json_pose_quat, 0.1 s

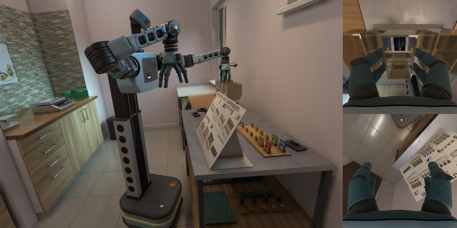R 360 -269 381, 0 0 -100, 47 88 0, 112, tips 19 -66 131, 19 66 131, -19 66 131, -19 -66 131. L 541 447 275, -1 0 -100, 33 -94 0, 51, tips 19 33 130, 19 -35 131, -19 -35 131, -19 33 131. Base. Camera 633 -1050 494, -34 89 -30, 94 33 -9
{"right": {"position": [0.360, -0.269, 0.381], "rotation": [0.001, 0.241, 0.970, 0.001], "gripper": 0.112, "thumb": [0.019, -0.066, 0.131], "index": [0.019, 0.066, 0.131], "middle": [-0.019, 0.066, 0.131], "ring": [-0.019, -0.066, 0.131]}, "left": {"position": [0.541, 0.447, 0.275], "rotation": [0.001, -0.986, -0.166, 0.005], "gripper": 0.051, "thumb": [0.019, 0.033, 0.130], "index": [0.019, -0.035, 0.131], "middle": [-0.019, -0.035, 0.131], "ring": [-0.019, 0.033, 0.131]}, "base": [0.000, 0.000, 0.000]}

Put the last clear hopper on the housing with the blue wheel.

{"left": {"position": [0.541, 0.447, 0.269], "gripper": 0.036, "thumb": [0.019, 0.012, 0.125], "index": [0.019, -0.003, 0.121], "middle": [-0.019, -0.002, 0.121], "ring": [-0.019, 0.002, 0.121]}}
